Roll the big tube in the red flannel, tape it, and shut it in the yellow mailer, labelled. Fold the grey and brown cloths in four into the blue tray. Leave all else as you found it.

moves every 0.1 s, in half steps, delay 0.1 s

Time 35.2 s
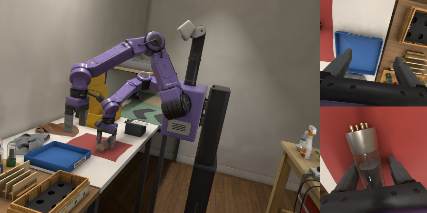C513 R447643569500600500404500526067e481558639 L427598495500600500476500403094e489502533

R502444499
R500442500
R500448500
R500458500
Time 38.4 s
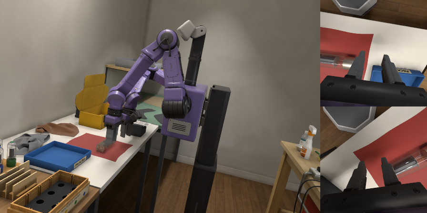C513 R471631583500600500443500418035e488543658 L460622532500600500473499404035e506497537

R526518511500454500496 L519568528
R524522510500456500500 L518568526500500500500
R522530510500462500500 L518566524500500500497
R517540508502472499500 L517558522
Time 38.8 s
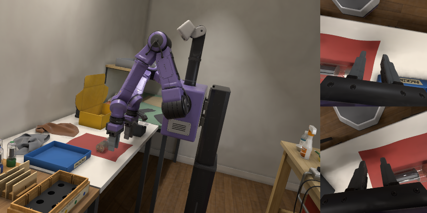C513 R475634585500600500465499406031e489543660 L462633536500600500474500404032e497500538

R510544505 L513546517
R504536501 L507528510
L504514505
hold
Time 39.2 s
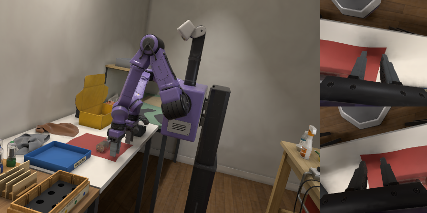C513 R477640585500600500474500403031e487545659 L464640539500600500474500404032e489505539

hold
hold
hold
R500504500 L500504500
R500506500 L500508500
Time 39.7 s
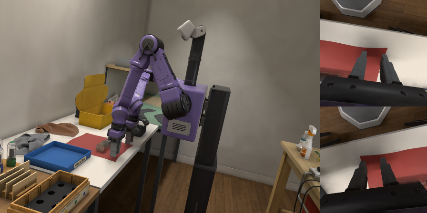C513 R477640585500600500474500403031e487546659 L464640539500600500473500404032e489505539

R498512501 L498512501
R498516501 L498516501
R498520501 L498520501
R500522500 L498520501
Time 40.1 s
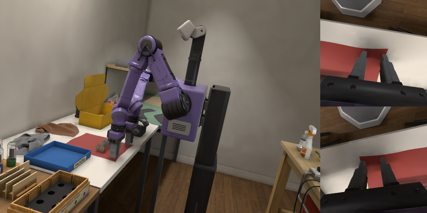C513 R477642585500600500474500403031e487547658 L464642539500600500473500404032e487506539

R500518500 L498518501
R500514500 L498514501
hold
hold
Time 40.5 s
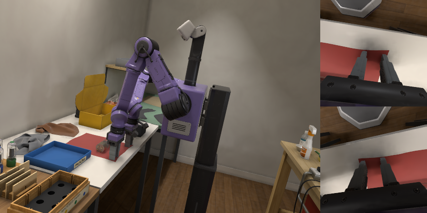C513 R477645585500600500474500403031e486548658 L464645539500600500473500404032e484508539

R500502500
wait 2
L500502500
R500502500500500500494 L500502500500500500494
hold
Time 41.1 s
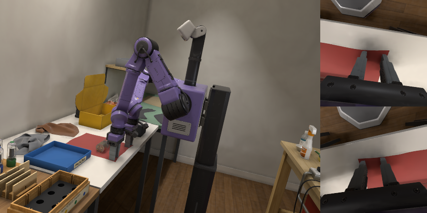C513 R477645585500600500474500403031e486548658 L464645539500600500474500404030e483508539

R499504498 L501502502500500500494
R499504498500500500495
R499502496 L501502504500500500495
R499502496500500500494 L501502504
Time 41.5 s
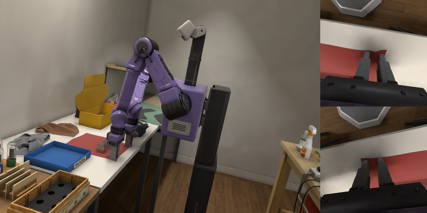C513 R477645585500600500474500404021e486549658 L464645540500600500474500404016e483508539

L501502504500500500495
R499502496500500500495 L501502504
R499502496 L501502504500500500497
R499502496500500500497 L501502504
